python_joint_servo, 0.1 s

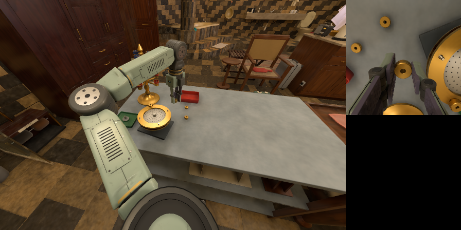R joints -41 106 80 88 74 101 -92, 761 -47 144, -1 0 -100, -67 74 0, 22. Torso joints 591. Base. Head -3 44. Camera 238 -5 525, 72 -4 -69, -5 -100 0
arm.servo_j([-0.718, 1.852, 1.393, 1.532, 1.286, 1.756, -1.607])
arm.gripper.move(0.022)
torso.move(0.591)
base.move(0.000, 0.000, 0.000)
head.move(-0.055, 0.766)

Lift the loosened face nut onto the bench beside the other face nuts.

arm.servo_j([-0.638, 1.791, 1.421, 1.471, 1.364, 1.738, -1.153])
arm.gripper.move(0.000)
head.move(-0.056, 0.765)
